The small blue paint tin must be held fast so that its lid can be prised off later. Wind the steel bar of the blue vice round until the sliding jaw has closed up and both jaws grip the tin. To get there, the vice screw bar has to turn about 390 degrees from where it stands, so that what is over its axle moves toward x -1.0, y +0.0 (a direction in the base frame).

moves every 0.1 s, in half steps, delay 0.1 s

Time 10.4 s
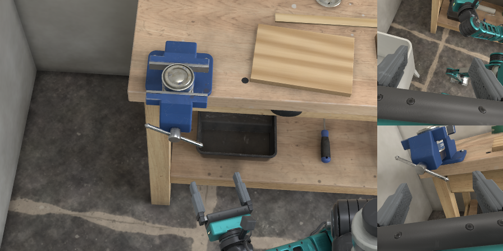C561 R526828396471496596595509529094e603860371 L518785289493566575600502507094e527804199

hold
hold
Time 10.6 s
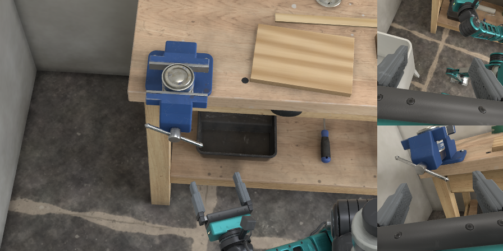C561 R526828396471496596595509529094e603860371 L518785289493566575600502507094e527804199

hold
hold
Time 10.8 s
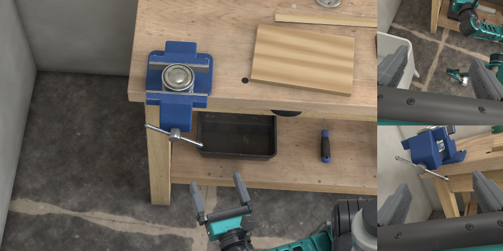C561 R526828396471496596595509529094e603860371 L518785289493566575600502507094e527804199

done
